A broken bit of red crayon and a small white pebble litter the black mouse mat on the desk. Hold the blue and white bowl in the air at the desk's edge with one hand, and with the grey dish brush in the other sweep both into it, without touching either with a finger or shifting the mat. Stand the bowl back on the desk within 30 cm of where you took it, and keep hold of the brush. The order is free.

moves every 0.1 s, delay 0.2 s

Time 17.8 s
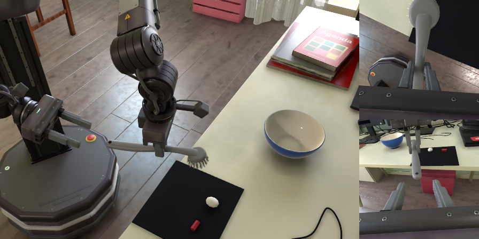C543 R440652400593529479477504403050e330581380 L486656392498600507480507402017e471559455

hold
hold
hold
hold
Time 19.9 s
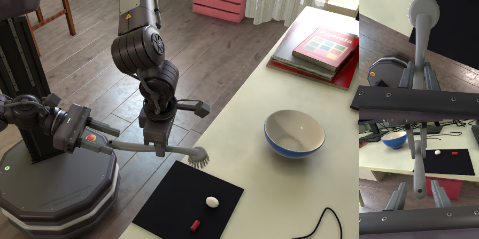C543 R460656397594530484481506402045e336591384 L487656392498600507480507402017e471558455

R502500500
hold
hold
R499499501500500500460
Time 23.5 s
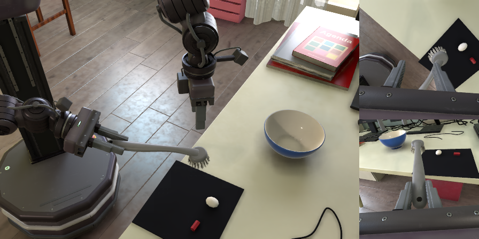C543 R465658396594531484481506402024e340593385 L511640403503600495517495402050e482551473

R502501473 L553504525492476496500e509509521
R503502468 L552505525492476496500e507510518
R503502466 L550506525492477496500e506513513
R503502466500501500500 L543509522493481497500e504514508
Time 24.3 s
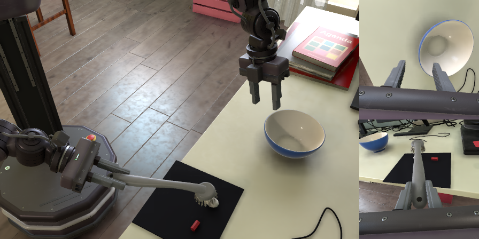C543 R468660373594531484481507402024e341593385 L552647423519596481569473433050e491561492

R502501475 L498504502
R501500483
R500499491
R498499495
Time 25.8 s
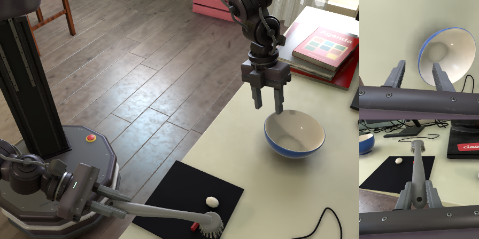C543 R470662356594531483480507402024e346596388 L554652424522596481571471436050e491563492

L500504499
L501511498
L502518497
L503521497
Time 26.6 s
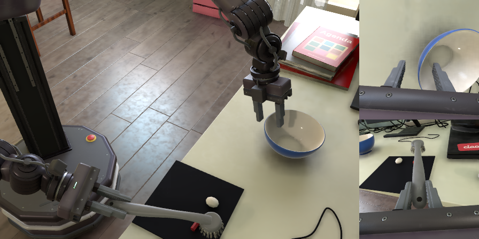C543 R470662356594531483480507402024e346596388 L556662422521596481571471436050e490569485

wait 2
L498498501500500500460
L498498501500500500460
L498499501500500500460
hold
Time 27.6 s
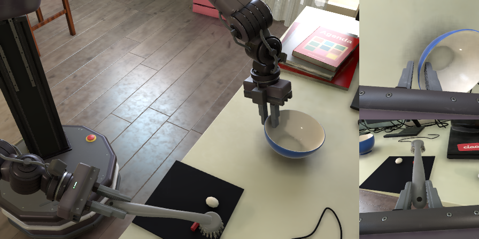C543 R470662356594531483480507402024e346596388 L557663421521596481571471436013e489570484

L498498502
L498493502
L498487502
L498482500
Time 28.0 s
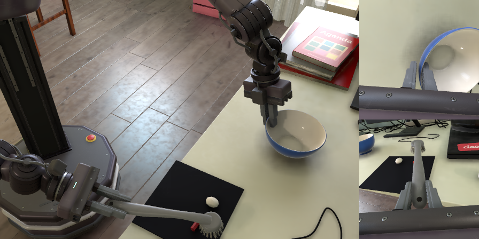C543 R470662356594531483480507402024e346596388 L557663422521596481571472436010e489570484

L498482501
L498487500
hold
L498498500499500498500
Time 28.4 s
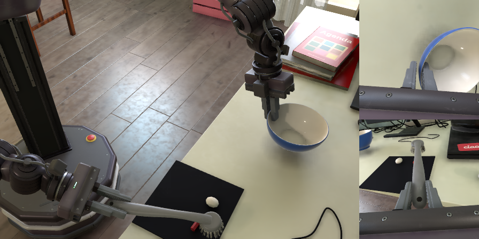C543 R470662356594531483480507402024e346596388 L557657422521596481572472436010e490567485

hold
hold
hold
hold
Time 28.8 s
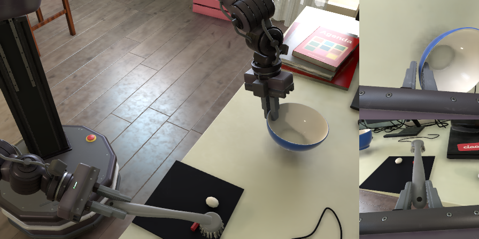C543 R470662356594531483480507402024e346596388 L557657422522596481571471436010e490567486

L495497501499501499500
L490498500499503499500
L480498498500508500500
L469498496500512500500
L457498494499516499500
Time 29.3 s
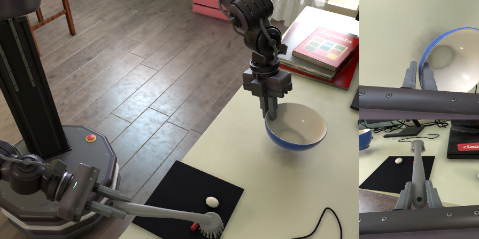C543 R470662356594531483480507402024e346596388 L555657421521596480570471435010e490566488

L450498493499519499500e502492515
Re505502503 L447498493500520500500e501493511
L447497493500519500500e501496508
L447498493499519500500
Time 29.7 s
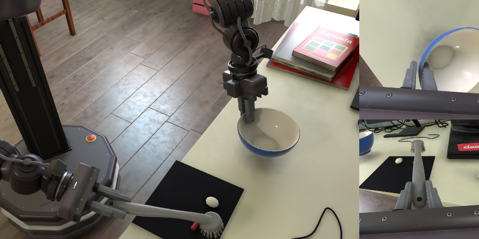C543 R470662356594531483480507402024e346596388 L538658419516596476552471420010e492563497

L447499493499520500500
L448497492499520500500
L447497492499520500500
L446498492499519500500e499497492
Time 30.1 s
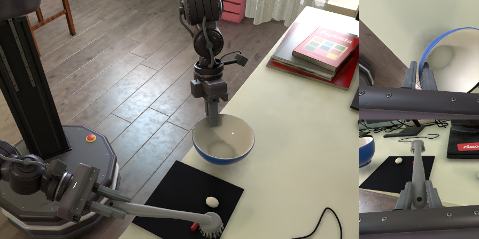C543 R470662356594531483480507402024e346596388 L515658415508596472526471408010e492561502

L447499493500519500500e498497486
L450503495500517500500e498499486
L454510497499514500500e498502486
L460519499499510500500e499509486
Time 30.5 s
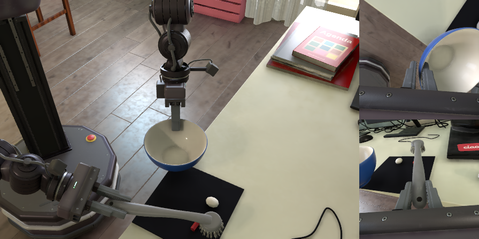C543 R470662356594531483480507402024e346596388 L492657411500596472497472404010e492560499

L466527501499506500500e499518486
L474535502e499522487
L480540500
R498499500 L487539494
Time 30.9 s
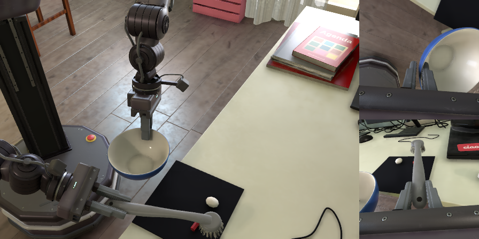C543 R470662356594531483480507402024e346596388 L474666410495596472481472406010e491563494

R498502501 L493535490499501500500
R498506501 L502525483
R499509501 L508515477
R499510501 L513505472
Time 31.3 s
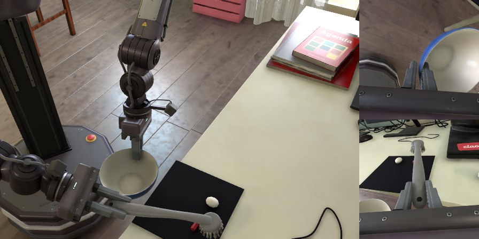C543 R470663356594531483480507402024e346596388 L468684408495596472480472406010e489573485

R497510501 L515499472
R494506503499499499500 L513496477
R490502506 L508497485
R486500509500500499500 L504497492
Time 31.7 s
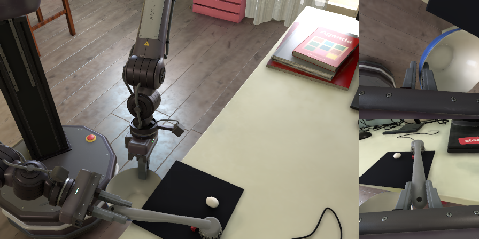C543 R470668356594531483480507402024e348600391 L474689396495596472480472406010e485577476

R483499511
R480500512500500498500 L500497500
R479500513 Le498498495
R480500512 L499498500499500501500
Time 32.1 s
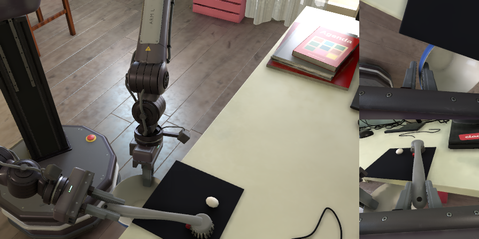C543 R465669359594530484481506402024e343600389 L476689392495596472480472406010e484578472

R483499511
R487499508
R491498506
R495498504
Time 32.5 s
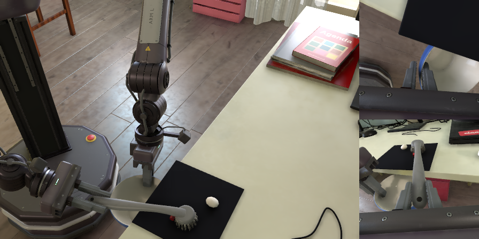C543 R456670364594529483481507402024e335598386 L476689392494596472480471406010e484577472

R497499502
hold
hold
hold
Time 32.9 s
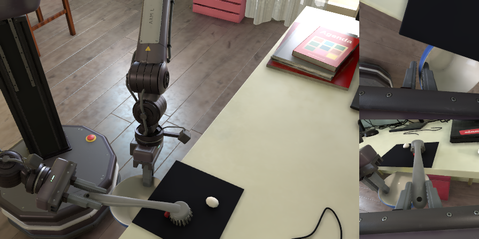C543 R454669366594529484481507402024e333598385 L476689392494596472480471406010e484577472

hold
hold
L500498500
hold
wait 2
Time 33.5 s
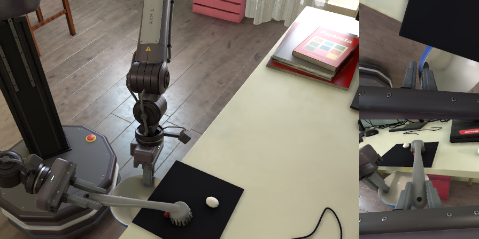C543 R454670366594529484481507402024e333598385 L477689391494596472480471406010e484577472

L498497499
R497499501 L497497498
R493499503 L496498496
R489499505 L496498496
R484498508e492497497
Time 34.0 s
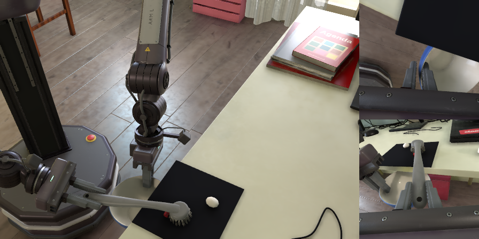C543 R453670366594529484481507402024e333598385 L476689391494596472480471406010e483577471

R480498510e489495496 L498497499
R479498511e486497497
R478499511e482502499
R478499511e479505501
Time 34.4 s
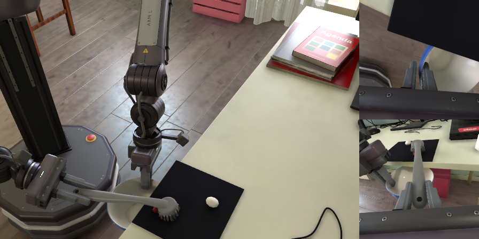C543 R446670369594529483481507402024e328596383 L475689389494596472480471406010e483577470

R480497511e481503501
R485493509
R493489506 L500498501
R507486502 L501498503
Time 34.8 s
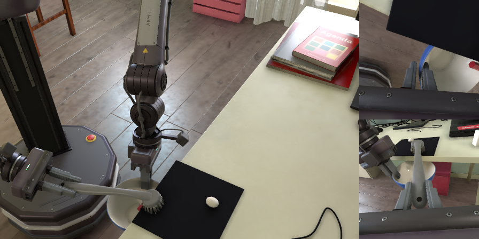C543 R437669374594529484481507402024e319596383 L475689389494596472480472406010e482577470

R521486499 L503498506
R534489497 L506498511
R543493496 L509498516
R547496495500500501500 L511498520
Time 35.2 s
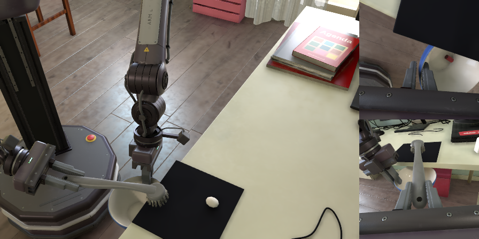C543 R443664374594529484481507402024e319594382 L476689391494596472480471406010e483577471

R548497494 L512498522
R547497494 L513498522
R546497495 L512498520
R538499496 L508498516
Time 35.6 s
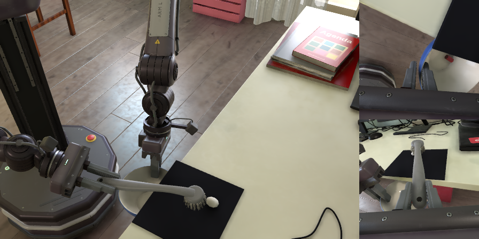C543 R465662371594530484481507402024e335596385 L482689400494596472480471406010e487576479

R528502496500501501500 L505498511
R516506497 L502497506
R506510500 L500497502
R500511501
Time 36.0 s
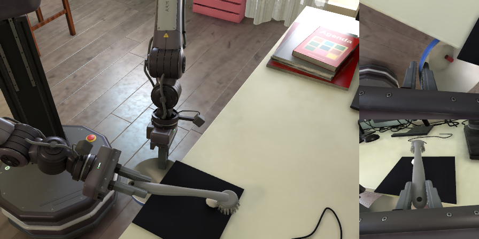C543 R481663369594531484481507402024e351600393 L486689406494596472480471406010e489575485

R497509502
R493504504
R489501507
R484500509500500499500
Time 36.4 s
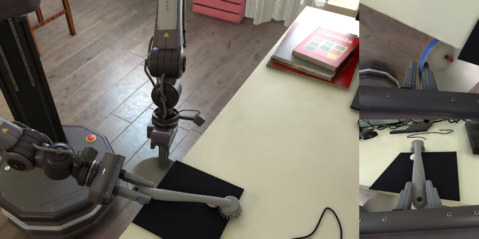C543 R481668370594531483480507402024e355603397 L486689406494596472480471406010e489575485

R480499511e487498490
R479499512499499498500
R480500512
R482501512500500499500
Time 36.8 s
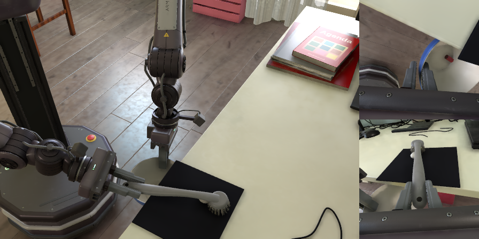C543 R474669374594530483480506402024e349603393 L486689406494596472480471406010e489575485

R484500510500500499500
R488499508
R492499505
hold
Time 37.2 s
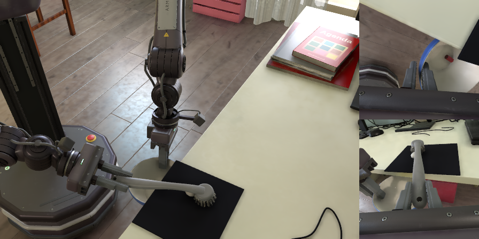C543 R467669378594529484481506402024e342602390 L486689406494596472480471406010e489575485

R498499501
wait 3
R497498501
R494498503
R490498505
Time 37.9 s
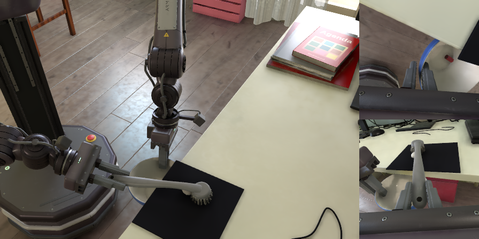C543 R466670379594529484481506402024e341602389 L486689406494596472480471406010e489575485

R485499508
R481499510
R480499512
R480498512500500499500
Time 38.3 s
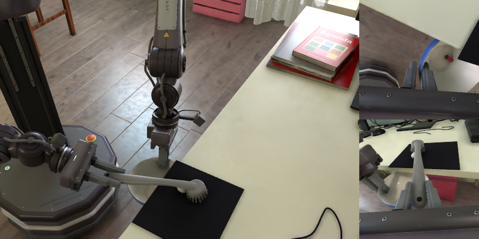C543 R462669381594529484481506402024e337601388 L486689406494596472480471406010e489575485

R479499512
R479499513e489498497
R481499512
R484499509
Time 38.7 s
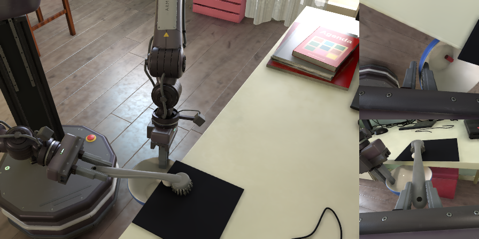C543 R453669386594529483481506402024e330601386 L486689406494596472480471406010e489575485

R488499507
R492499505
hold
hold
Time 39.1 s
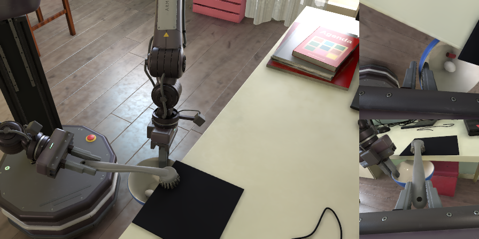C543 R447669390594529483481506402024e326600385 L486689406494596472480472406010e489575485

hold
R497495499 L497498504
R496491497 L493498510
R493487493 L489498518
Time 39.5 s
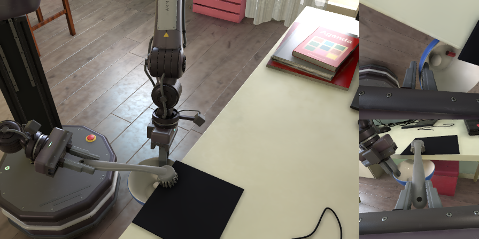C543 R446670391594529484481506402024e325600385 L486689406494596472480471406010e489575485

R489483489 L485498524
R483481484 L484495528e505502524
R480480481 L485490529
R478481480e473488497 L490480525
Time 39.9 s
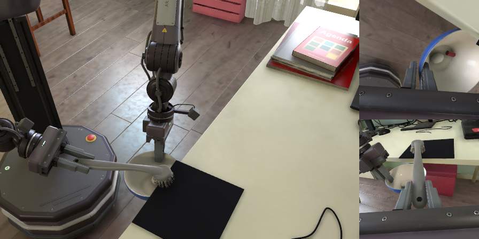C543 R443665387594529483481506402024e321596383 L482689413494596472480471406010e491575492

R478482480e471492500 L496470519
R481485483e479491500 L505461511
R485489487 L512456505
R491493492500501500500 L520456499
